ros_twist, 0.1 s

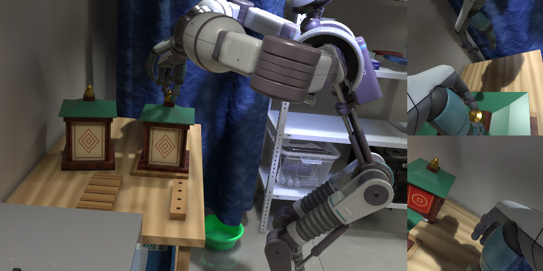R 652 69 1061, 0 0 -100, 95 32 0, 52, tips 21 22 153, 30 94 155, 6 94 154. L 541 275 1057, 2 -1 -100, -81 58 -2, 12, tips 20 -35 153, 24 -81 155, 9 -55 88. Base. Camera 80 1474 1410, 25 -90 -35, -95 -30 10

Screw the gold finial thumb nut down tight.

right_twist: {linear: {x: 0.000, y: 0.000, z: 0.000}, angular: {x: 0.00, y: 0.00, z: 0.00}}
right_gripper: {position: 0.052}
right_thumb: {thumb_x: 0.000, thumb_y: 0.000, thumb_z: 0.000}
right_index: {index_x: 0.000, index_y: 0.000, index_z: 0.000}
right_middle: {middle_x: 0.000, middle_y: 0.000, middle_z: 0.000}
left_twist: {linear: {x: 0.000, y: 0.000, z: 0.000}, angular: {x: 0.00, y: 0.00, z: 0.00}}
left_gripper: {position: 0.000}
left_thumb: {thumb_x: -0.033, thumb_y: -0.019, thumb_z: -0.002}
left_index: {index_x: 0.001, index_y: 0.025, index_z: -0.004}
left_middle: {middle_x: 0.000, middle_y: 0.000, middle_z: 0.000}
cmd_vel: {linear: {x: 0.000, y: 0.000}, angular: {z: 0.00}}
